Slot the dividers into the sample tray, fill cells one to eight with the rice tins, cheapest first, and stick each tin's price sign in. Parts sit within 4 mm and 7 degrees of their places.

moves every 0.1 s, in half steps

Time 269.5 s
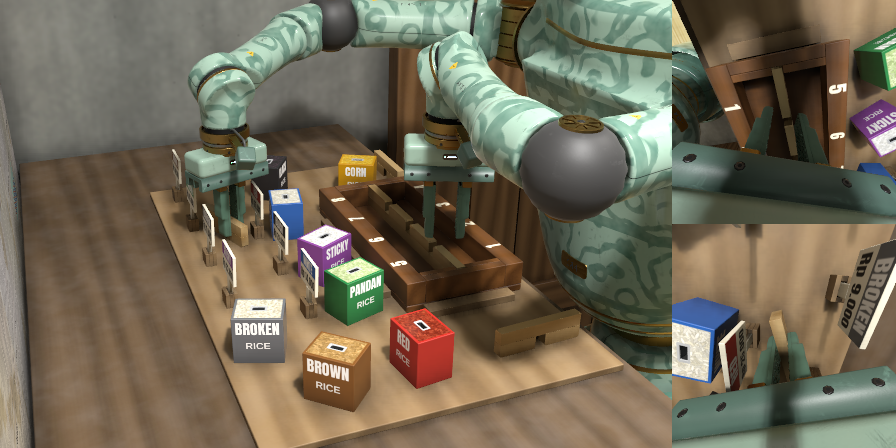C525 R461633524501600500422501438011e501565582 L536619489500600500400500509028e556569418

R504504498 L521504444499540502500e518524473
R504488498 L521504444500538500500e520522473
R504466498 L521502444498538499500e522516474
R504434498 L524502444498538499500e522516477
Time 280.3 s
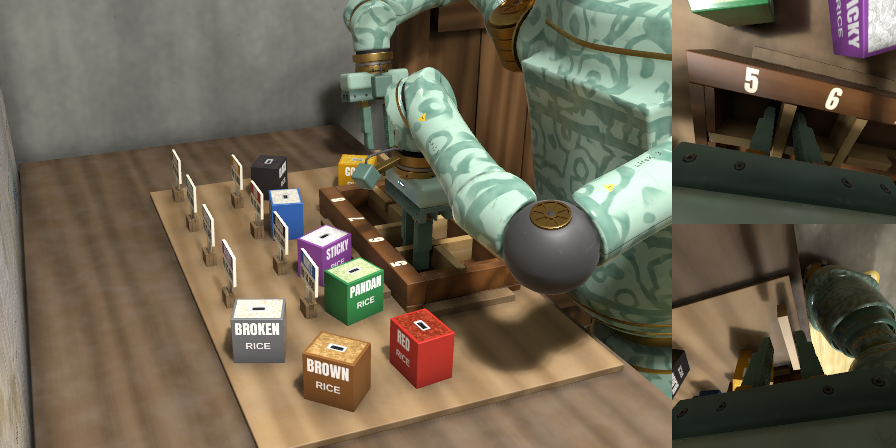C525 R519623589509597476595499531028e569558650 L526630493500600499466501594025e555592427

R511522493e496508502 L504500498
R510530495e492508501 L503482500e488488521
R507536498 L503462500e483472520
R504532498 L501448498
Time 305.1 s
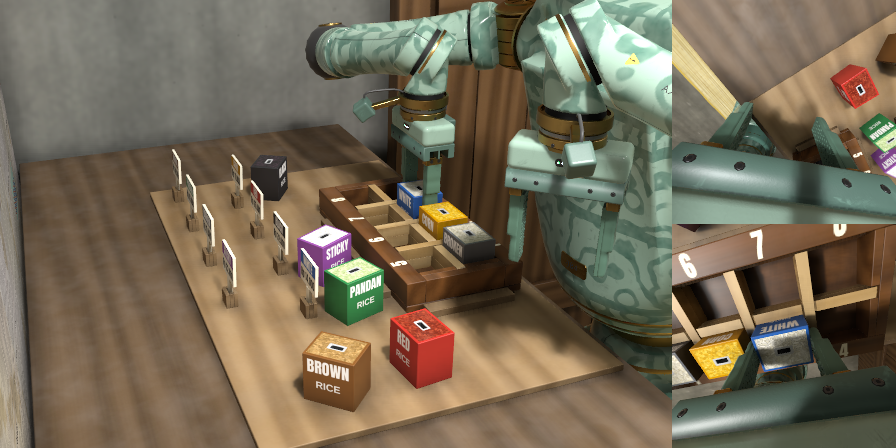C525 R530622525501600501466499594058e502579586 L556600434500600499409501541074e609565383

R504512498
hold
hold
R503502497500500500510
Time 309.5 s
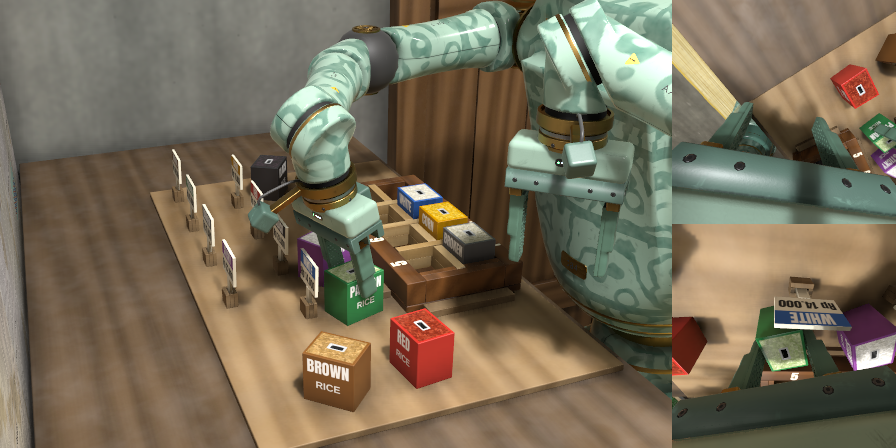C525 R505626471521597516438500579045e513569530 L556599434500600499409501541074e609565383

R503500500500500500490
R503498500500500500490
R501480498502500501490
R503458500
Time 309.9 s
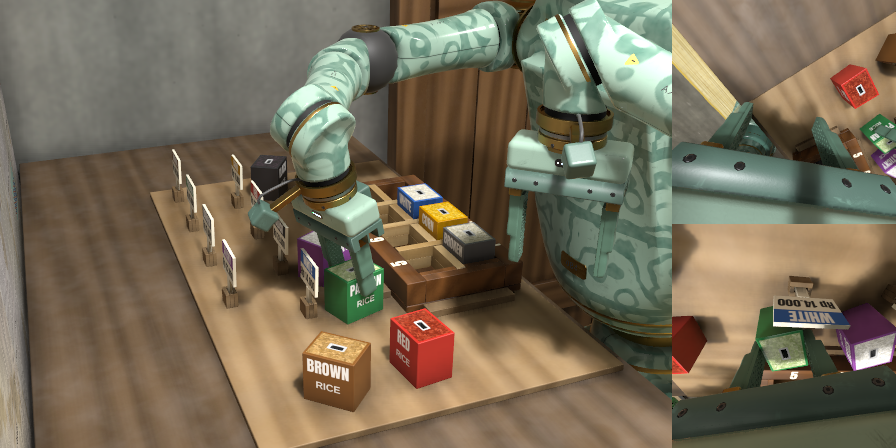C525 R504624471520597516438500579045e513568530 L556600434500600499409501541074e609565383

R508434509499494502500
R511422525497488500500e476462547
R515434547497478500500
R520460564499468502500
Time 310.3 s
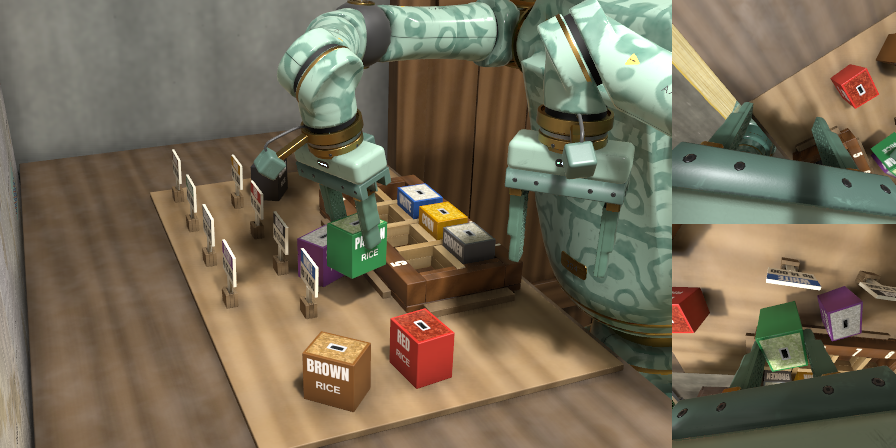C525 R506610476518597516432501573045e510560536 L556600434500600499409501542074e609565383

R523480575497462503500
R525488576499462502500
R525492576500462500500
R523492575500462500500
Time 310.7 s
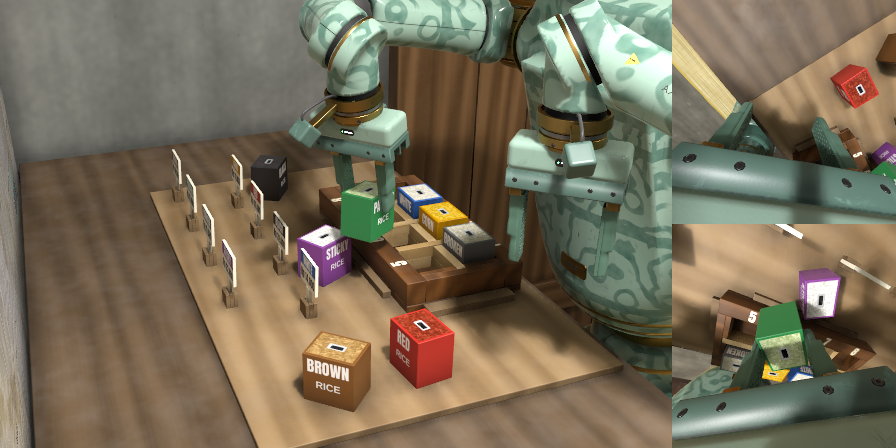C525 R510607492512598518415501552045e504557552 L556599434500600499409501541074e609565383

R523494575500462500500
R523494575502462501500
R523494575502462501500
R523492575502462501500
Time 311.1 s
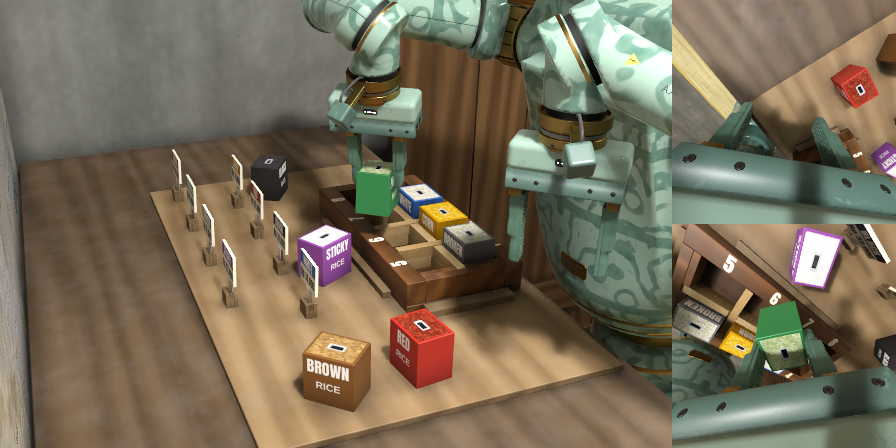C525 R514605508505598520404500527045e502554565 L556600434500600499409501541074e609565383

R523492575503462500500
R525492576503460500500
R526492574504462501500
R525494573506462500500
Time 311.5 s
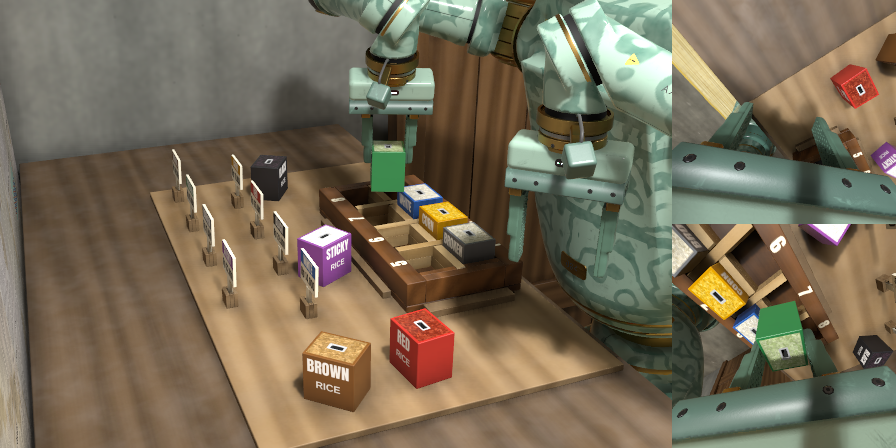C525 R518603524499598521400499499045e503550579 L556600434500600499409501541074e609565383

R523494575506462500500
R523498572506462500500
R522516563506468500500
R518536550506474500500
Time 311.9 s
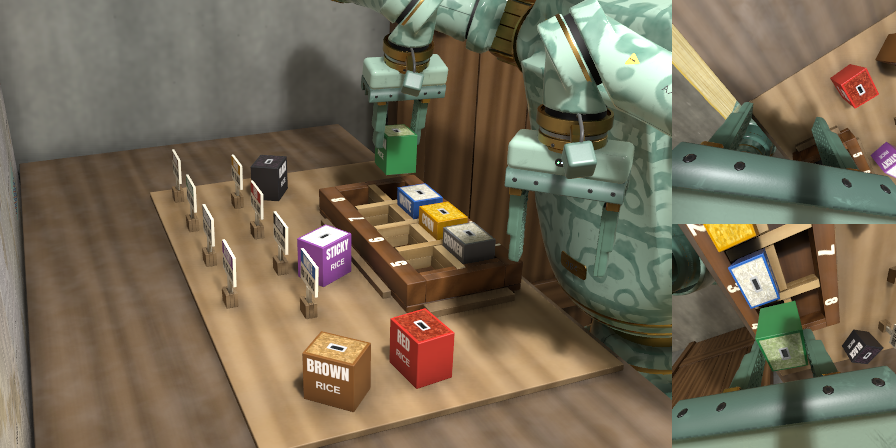C525 R522604539493597523404499473045e506548592 L556599434500600499409501542074e609565383

R512550529504484498500
R508548512503492500500e500540537
R506530502
R504510498
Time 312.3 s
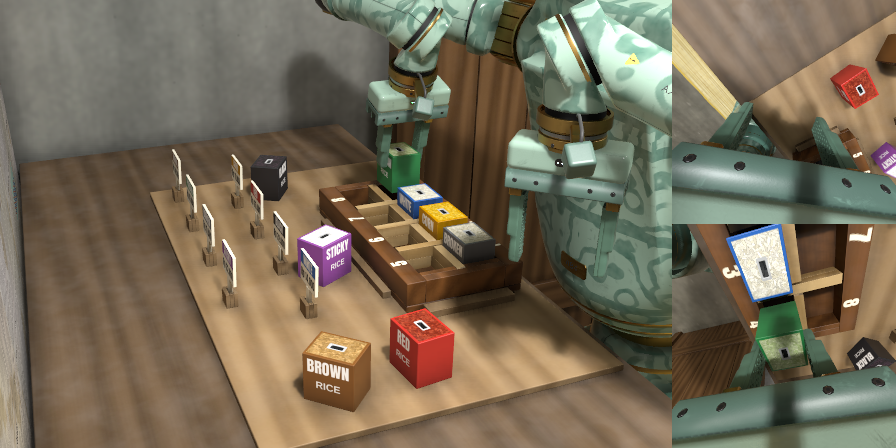C525 R524613543492597524406501466045e505553594 L556600434500600499409501541074e609565383

hold
hold
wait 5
R504502495
R507504495501500498500
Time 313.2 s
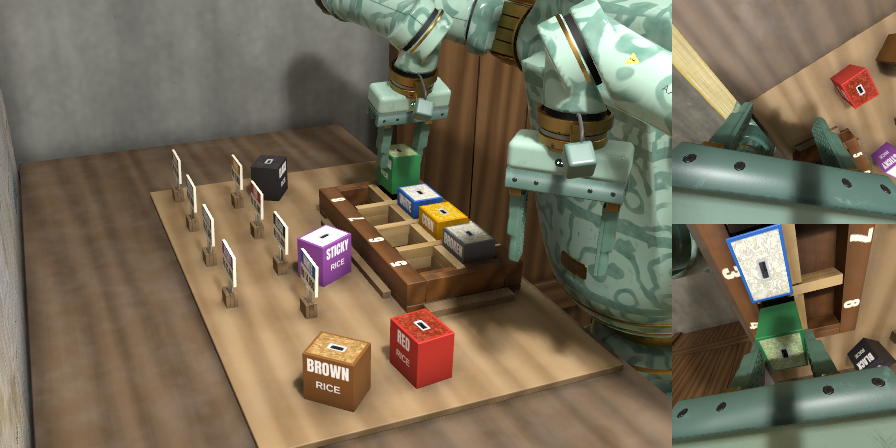C525 R524613543492597524406500466045e505554594 L556600434500600499409501542074e609565383

R507510495
R505516497
R503520497
R503522497
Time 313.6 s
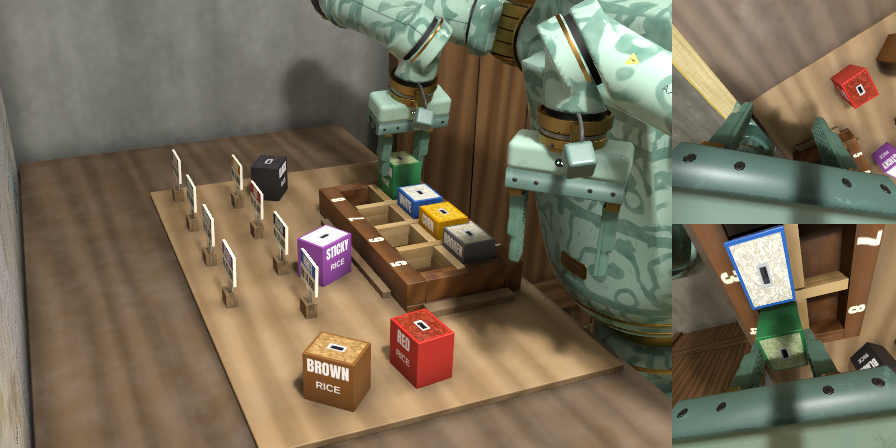C525 R524616543492597525406501466045e504555593 L556600434500600499409501542074e609565383

R504526498
R504530498
R503526497
R503520497
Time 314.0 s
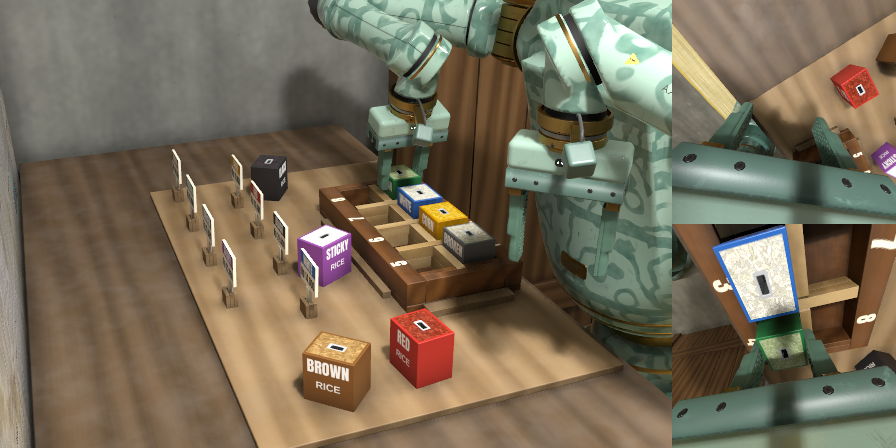C525 R524622543492597525406501466045e503559593 L556600434500600499409501541074e609565383

R503510497
R504504498
hold
hold
R504502498500500500510 L485508496
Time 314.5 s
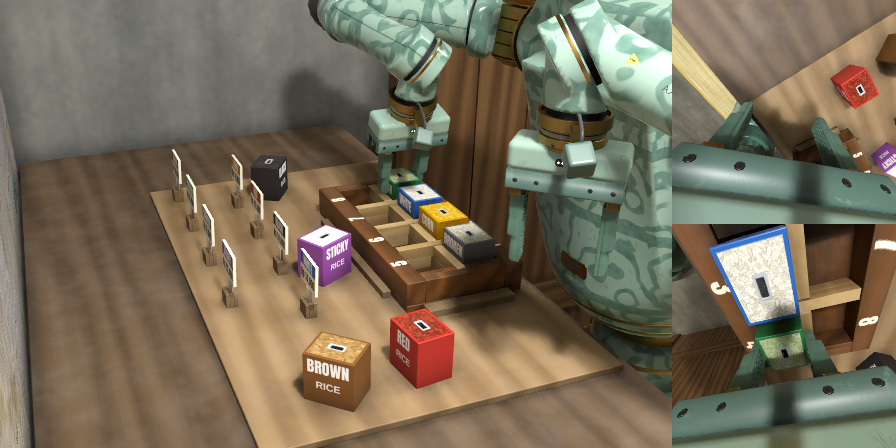C525 R524623543492597525406501466045e503560593 L556600434500600499409501541074e609565383

R504498498500500500506 L465512494
R503484497 L441516492e424512519
R501466496 L426520492e414518524
R494450500500504500500 L414524490e409520530
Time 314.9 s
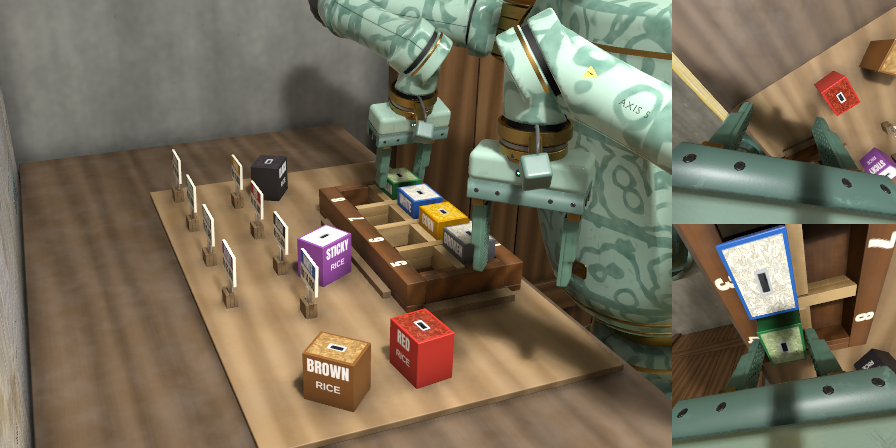C525 R524619543492597524406501466051e504557593 L545602432501600499409501542074e600568385

R481446507497506500511 L405524488502498501500e405522538
R455458519492514501500 L401524490
R429478532489522501500 L401526490
R414494540486528501500 L401526490
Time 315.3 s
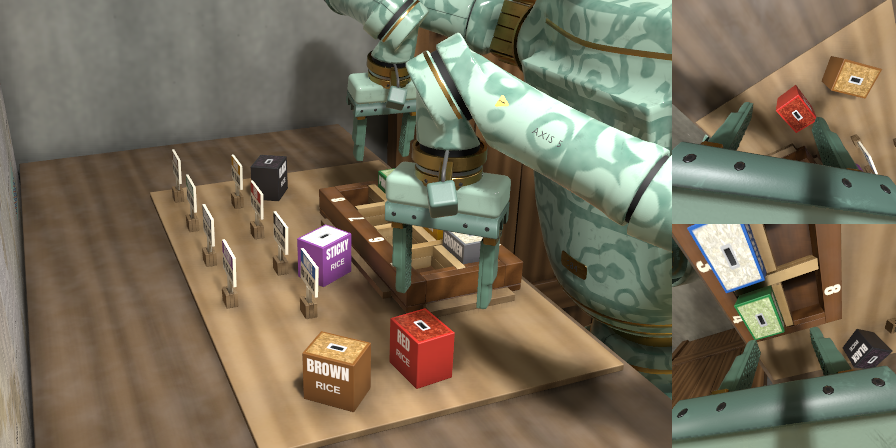C525 R515610547494598520403500475062e508553604 L524607430501600500409501541074e585573391

R410504542486528501500 L403526488
R410508542487528502500 L410528489
R410508542487528502500 L420528490
R410508542487530500500 L444532492
